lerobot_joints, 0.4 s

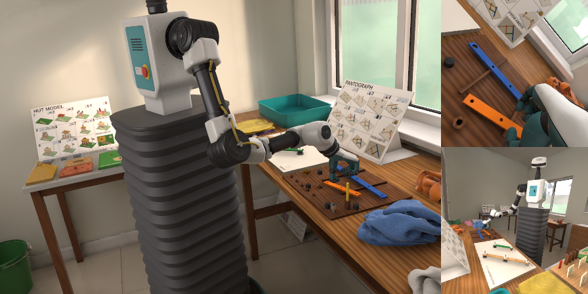R joints -14 27 101 10 -52 19, 374 -399 49, -3 -8 -100, 98 -17 -2, 18, tips 17 24 106, 17 69 108, 6 43 74, -10 40 66, -21 39 59. Torso joints 443. Base. Camera -580 -1132 634, 52 79 -34, 81 -58 -12
{"j1.pos": -13.9, "j2.pos": 26.6, "j3.pos": 100.6, "j4.pos": 10.0, "j5.pos": -52.1, "j6.pos": 19.1, "grip.pos": 18, "thumb_x.pos": 16.7, "thumb_y.pos": 23.7, "thumb_z.pos": 105.9, "index_x.pos": 16.9, "index_y.pos": 69.5, "index_z.pos": 107.8, "middle_x.pos": 5.9, "middle_y.pos": 43.2, "middle_z.pos": 73.9, "ring_x.pos": -9.7, "ring_y.pos": 39.9, "ring_z.pos": 65.9, "little_x.pos": -21.1, "little_y.pos": 39.4, "little_z.pos": 59.5, "t1.pos": 442.8, "forward.pos": 0.0, "left.pos": 0.0, "turn_left.pos": 0.0}

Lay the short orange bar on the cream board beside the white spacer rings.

{"j1.pos": -11.6, "j2.pos": 22.4, "j3.pos": 92.9, "j4.pos": 8.3, "j5.pos": -46.7, "j6.pos": 15.4, "grip.pos": 11, "thumb_x.pos": 17.7, "thumb_y.pos": 28.7, "thumb_z.pos": 105.9, "index_x.pos": 17.9, "index_y.pos": 64.5, "index_z.pos": 107.8, "middle_x.pos": 5.9, "middle_y.pos": 43.4, "middle_z.pos": 73.2, "ring_x.pos": -9.7, "ring_y.pos": 39.8, "ring_z.pos": 65.9, "little_x.pos": -21.7, "little_y.pos": 39.0, "little_z.pos": 59.5, "t1.pos": 442.8, "forward.pos": 0.0, "left.pos": 0.0, "turn_left.pos": 0.0}
